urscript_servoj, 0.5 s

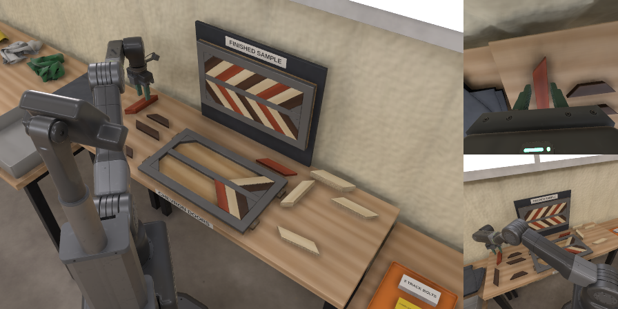R joints 3 72 26 0 82 49, 798 -111 52, -1 0 -100, -80 -61 1, 39. Torso joints 478. Base. Camera -690 -170 1124, 70 -15 -70, -21 -98 -1
servoj([0.0609, 1.2558, 0.4595, -0.0013, 1.4302, 0.8594])
rq_move(164)
set_torso([0.478])
set_base([0.000, 0.000, 0.0000])

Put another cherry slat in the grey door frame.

servoj([0.0613, 1.2528, 0.4726, -0.0009, 1.4170, 0.8576])
